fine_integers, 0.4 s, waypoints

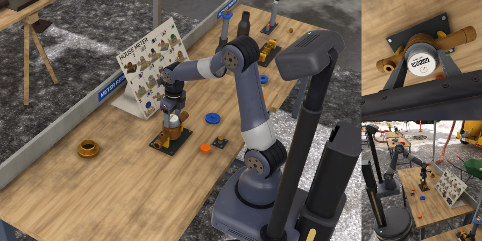R 481 -104 105, 0 -1 -100, -7 -100 1, 63. Base. Camera -198 1167 1314, 34 -68 -64, -87 -49 6
48060,-10448,10533,31291,-1171,15,6257,0,0,0

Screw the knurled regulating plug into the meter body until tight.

48005,-10439,11052,31365,-1084,50,6316,9,7,0
